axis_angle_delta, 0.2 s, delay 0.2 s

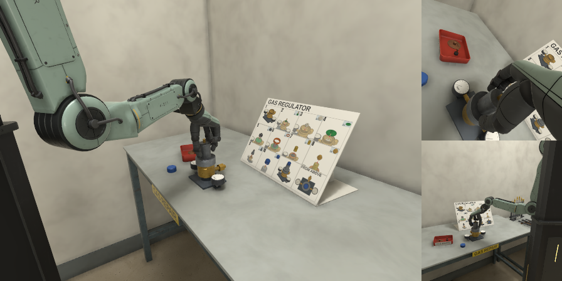R 318 462 924, 0 0 -100, 51 86 0, 56, tips 19 18 148, 30 94 150, 8 94 150, -13 49 79. Base. Camera 365 -385 1235, -3 95 -31, 100 1 -6

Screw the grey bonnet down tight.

position: 0.0 0.0 0.0; rotation: 0.01 0.01 1.00 25.5; gripper: 5.6; thumb: 0.0 0.0 0.0; index: 0.0 0.0 0.0; middle: 0.0 0.0 0.0; ring: 0.0 0.0 0.0
base: 0.0 0.0 0.0
